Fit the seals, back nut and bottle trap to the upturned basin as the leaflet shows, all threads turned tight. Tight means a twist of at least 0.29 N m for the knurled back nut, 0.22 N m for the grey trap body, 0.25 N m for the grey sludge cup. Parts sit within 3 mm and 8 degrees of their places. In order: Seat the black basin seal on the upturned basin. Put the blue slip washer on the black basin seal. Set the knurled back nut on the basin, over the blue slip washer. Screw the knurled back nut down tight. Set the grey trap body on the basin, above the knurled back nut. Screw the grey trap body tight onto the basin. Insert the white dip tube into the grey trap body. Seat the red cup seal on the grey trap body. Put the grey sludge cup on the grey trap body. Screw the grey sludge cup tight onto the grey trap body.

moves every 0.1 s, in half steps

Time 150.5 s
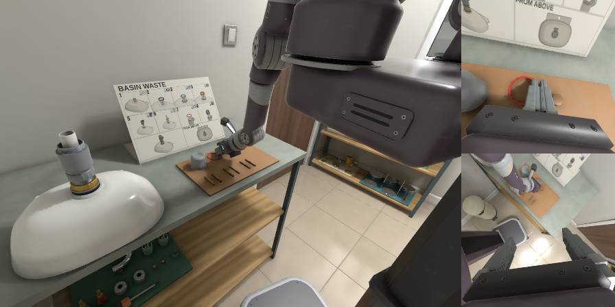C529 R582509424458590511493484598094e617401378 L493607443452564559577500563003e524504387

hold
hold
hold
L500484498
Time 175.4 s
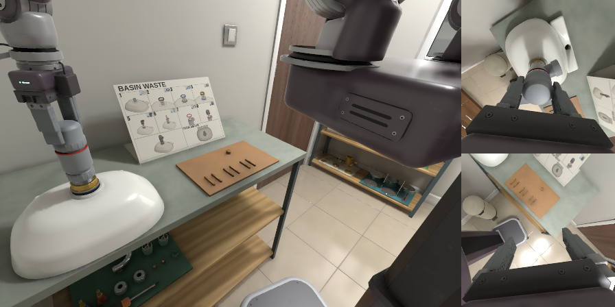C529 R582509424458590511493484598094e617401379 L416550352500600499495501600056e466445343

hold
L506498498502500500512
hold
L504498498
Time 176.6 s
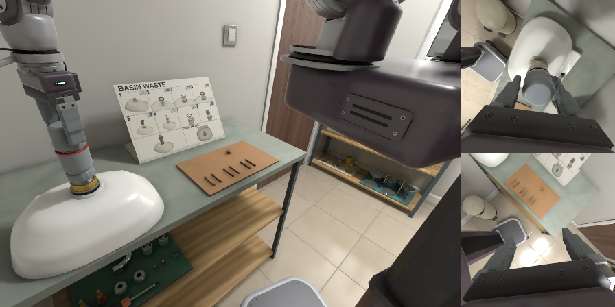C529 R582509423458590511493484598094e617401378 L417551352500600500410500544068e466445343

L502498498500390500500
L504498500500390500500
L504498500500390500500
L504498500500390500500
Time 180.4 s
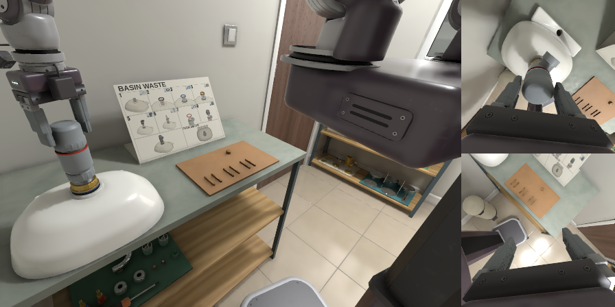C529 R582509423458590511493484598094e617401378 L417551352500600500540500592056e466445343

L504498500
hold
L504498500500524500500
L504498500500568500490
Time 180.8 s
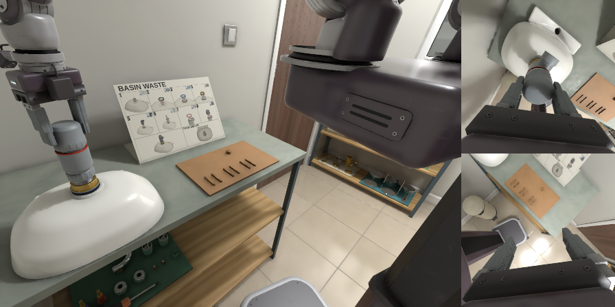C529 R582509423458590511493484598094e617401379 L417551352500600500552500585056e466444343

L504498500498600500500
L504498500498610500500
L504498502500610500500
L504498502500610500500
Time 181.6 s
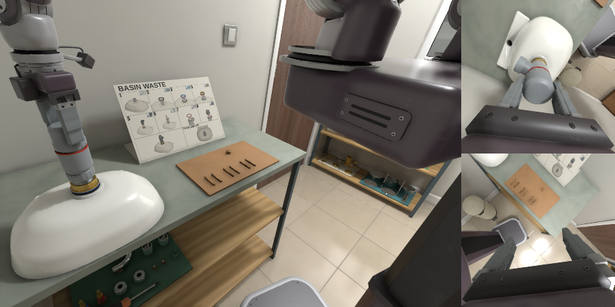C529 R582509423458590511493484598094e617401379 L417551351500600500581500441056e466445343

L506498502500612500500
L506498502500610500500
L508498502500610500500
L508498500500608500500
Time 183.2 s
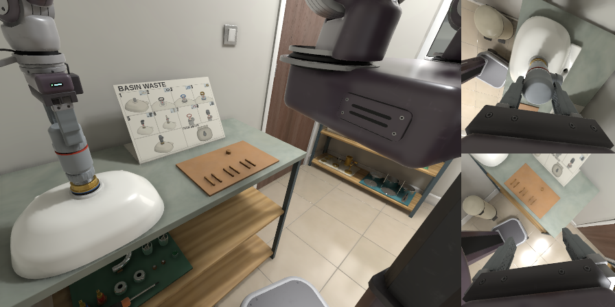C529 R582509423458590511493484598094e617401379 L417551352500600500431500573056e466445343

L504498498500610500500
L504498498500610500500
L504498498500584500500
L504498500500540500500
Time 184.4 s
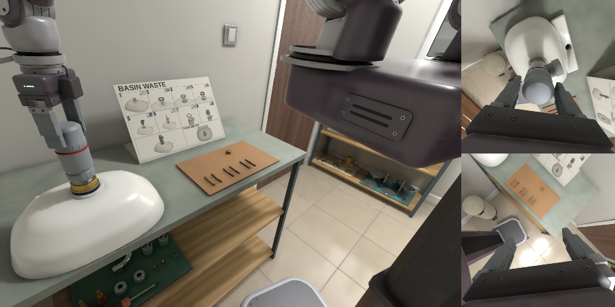C529 R582509423458590511493484598094e617401378 L417552352500600500488500599067e466445343

L502496500500416500500
L504496500500400500500
L502498500500398500500
L502498500502396500500
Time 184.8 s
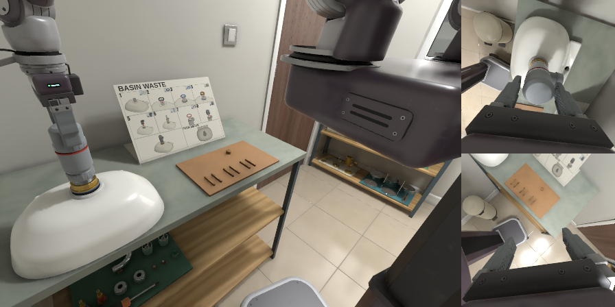C529 R582509423458590511493484598094e617401379 L417552352500600500424500564067e466445343

L502498500502396500500
L502498500500398500500
L502498500500398500500
L502496500500398500500
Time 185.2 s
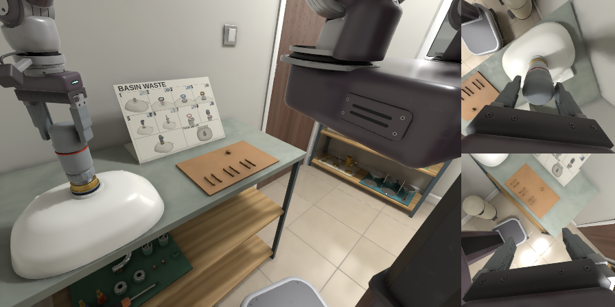C529 R582509423458590511493484598094e617401378 L417552352500600500400500493067e465445343

L502496498500394500500
L502498500500394500500
L502498500500396500500
L502498500502396502500
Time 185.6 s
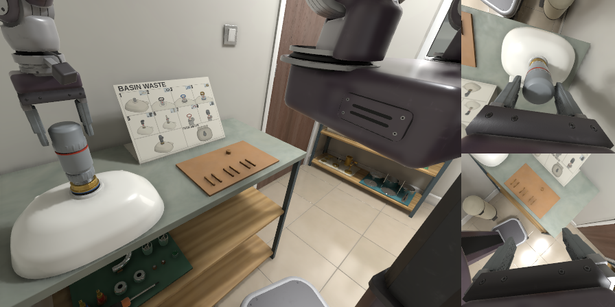C529 R582509423458590511493484598094e617401379 L417552352500600500435500424067e465445343

L502498500502396502500
L502498498500396500500
L502496500500396500500
L504496500502398500500
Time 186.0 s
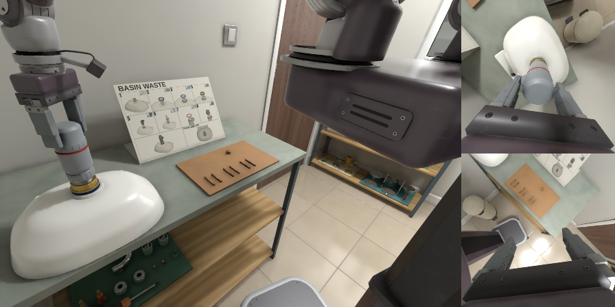C529 R582509423458590511493484598094e617401379 L416552352500600500507500400067e465445343

L504498500502396500500
L502498498500396500500
L502498500500396500500
L502498500502396500500
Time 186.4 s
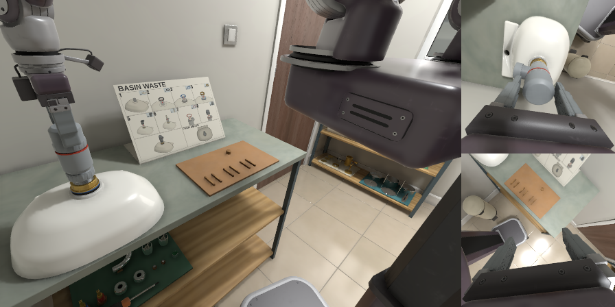C529 R582509423458590511493484598094e617401379 L417552352500600500576500435067e465445343

L502498500502396502500
L504498500500396502500
L504496500500396500500
L502496500500396500500
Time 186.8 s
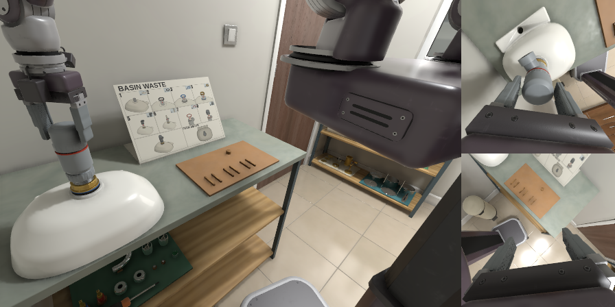C529 R582509423458590511493484598094e617401379 L417551352500600500600500507067e466445343

L502498498500398500500
L502498498502398500500
L502498500502404502500
L504498500500440502500
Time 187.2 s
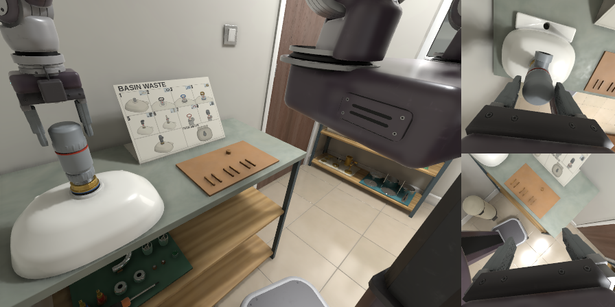C529 R582509423458590511493484598094e617401378 L417552352500600500570500571067e465445343

L504496500500480500500
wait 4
L502498500
hold
L502498498
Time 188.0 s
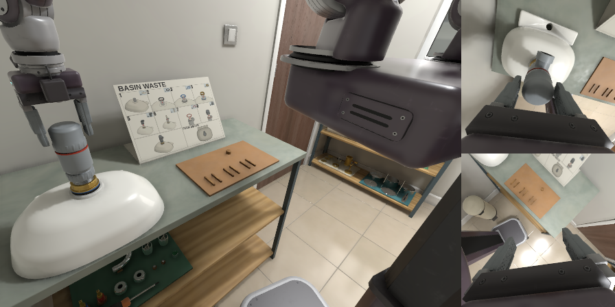C529 R582509423458590511493484598094e617401379 L416552352500600500568500574067e465445343

L502498498
hold
hold
L502498500500500500481
hold
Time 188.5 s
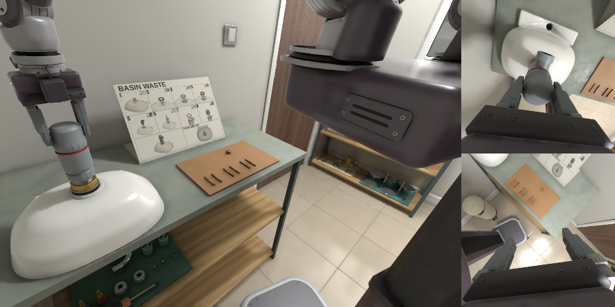C529 R582509423458590511493484598094e617401379 L417552352500600500568500574056e465445343

hold
hold
L502498498500522500500
L502498500500564500500
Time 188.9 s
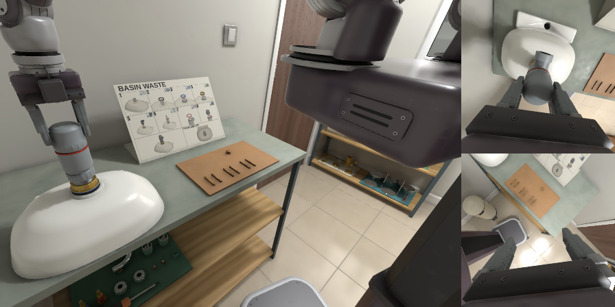C529 R582509423458590511493484598094e617401378 L417552352500600500577500564056e465446343

L502498500498594500500
L502498498500602500500
L502498498500602502500
L502498498500600502500
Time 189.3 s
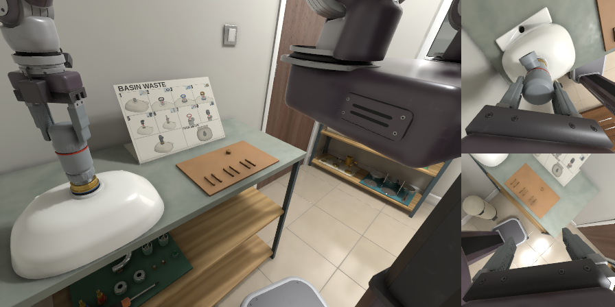C529 R582509423458590511493484598094e617401378 L417552352501600500600500493056e465446343

L502498498498600500500
L500498498498602502500
L500498498500604502500
L500498498500602500500
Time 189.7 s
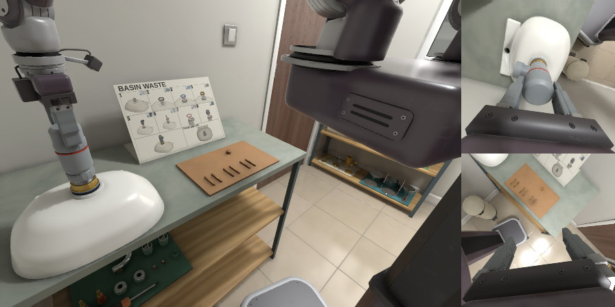C529 R582509423458590511493484598094e617401378 L417552352500600500567500426056e465446343

L500498498500602500500
L500498498500604502500
L500498500498602502500
L500498500498600502500
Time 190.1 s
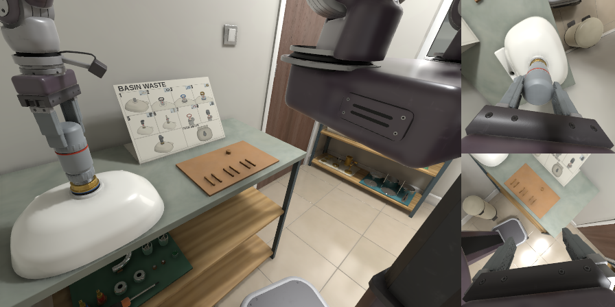C529 R582509423458590511493484598094e617401378 L417552352500600500497500400056e465446343

L500498500500602500500
L500498500498604500500
L500498500498602502500
L500498500500602502500
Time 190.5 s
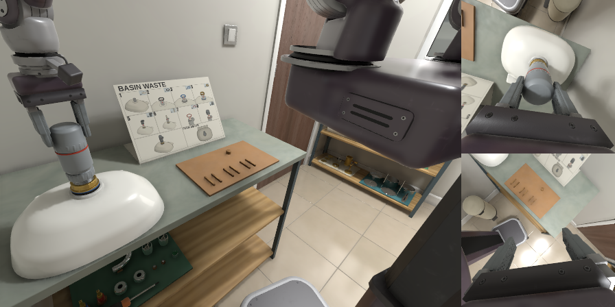C529 R582509423458590511493484598094e617401378 L417552352501600500428501431056e465446343

L500498500500602502500
L500498500498602502500
L500498500498602502500
L500498500500604502500
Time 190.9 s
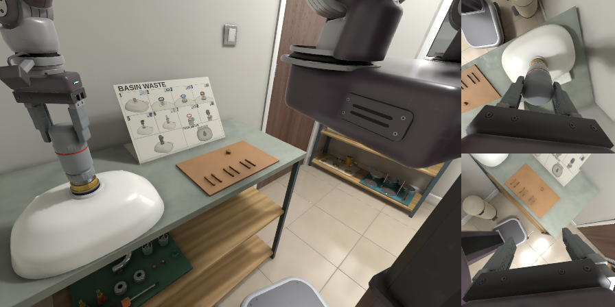C529 R582509423458590511493484598094e617401378 L417552352501600500400501501056e465446343

L500498500500602502500
L502498500500600502500
L502498500500586502500
L502498500500556502500
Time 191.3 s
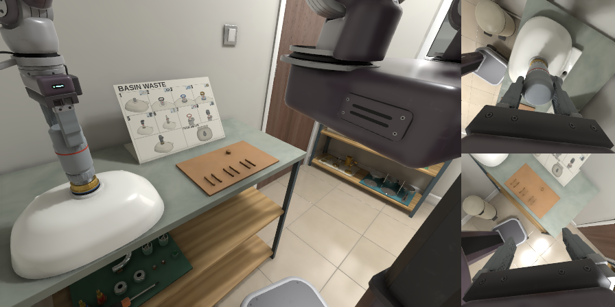C529 R582509423458590511493484598094e617401378 L417552352501600500422501563056e465446343

L502498500500532502500
L502498500500520502500
L502498500500512502500
hold
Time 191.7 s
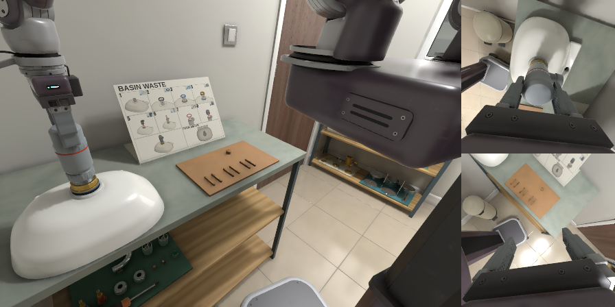C529 R582509423458590511493484598094e617401378 L417552352500600500430500571056e465446343

L502498500500506500500
hold
hold
L502498500500502500514
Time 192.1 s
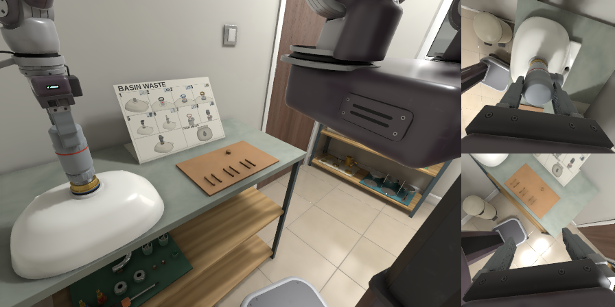C529 R582509423458590511493484598094e617401378 L417552352500600500431500572056e465446343

hold
hold
hold
hold
hold
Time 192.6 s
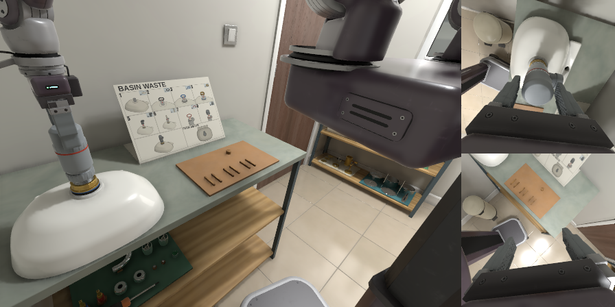C529 R582509423458590511493484598094e617401378 L416552352500600500431501572070e465446343

L504480500
L502462500
L502450500
L508448498
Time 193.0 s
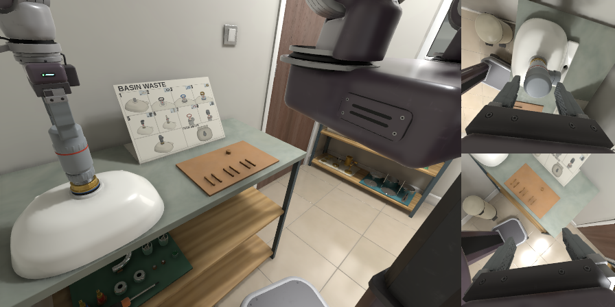C529 R582509423458590511493484598094e617401379 L416546352500600500431500573070e467442343

L526450495
L548458491500500500524
L571460488
L583462485
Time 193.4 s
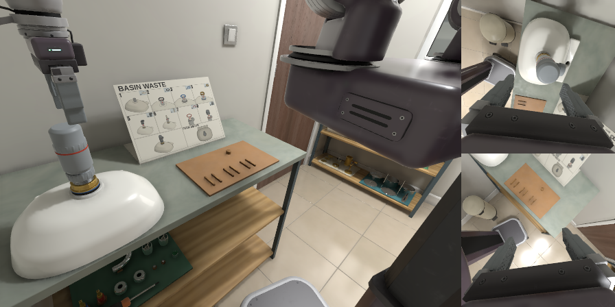C529 R582509423458590511493484598094e617401379 L425537350500600500431500573094e475431341

L585466485
L577472488
L560480491
L540484494
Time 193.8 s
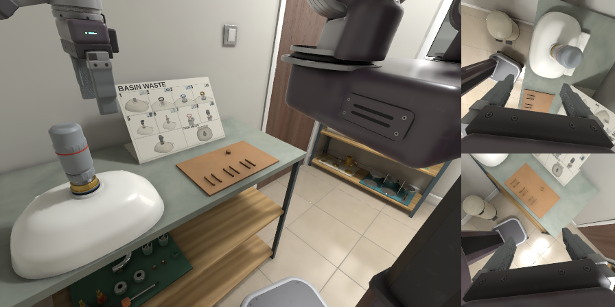C529 R582509423458590511493484598094e617401379 L441530348499600500431500573094e486421340

L522492497
hold
hold
L502498500
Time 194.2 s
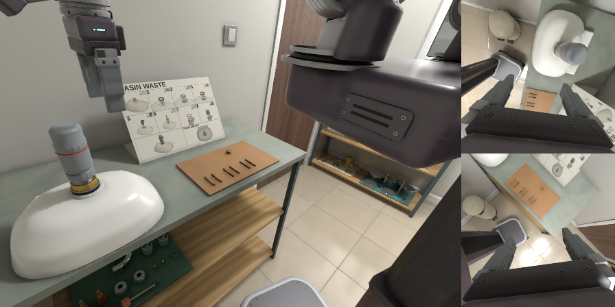C529 R582509423458590511493484598094e617401378 L444530347500600500431500573094e488419339

hold
hold
hold
hold
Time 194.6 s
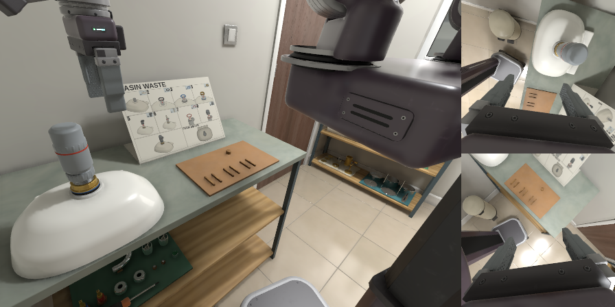C529 R582509423458590511493484598094e617401378 L444530347500600500431500573094e488419339

hold
hold
hold
hold
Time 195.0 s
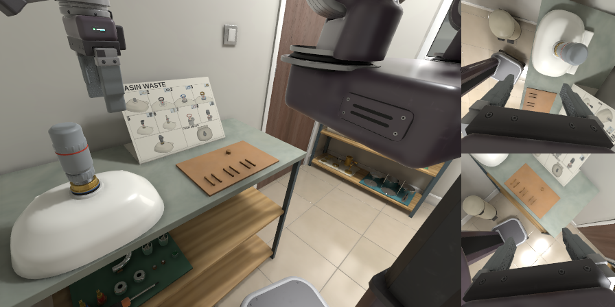C529 R582509423458590511493484598094e617401378 L444530347500600500431500573094e488419339

done
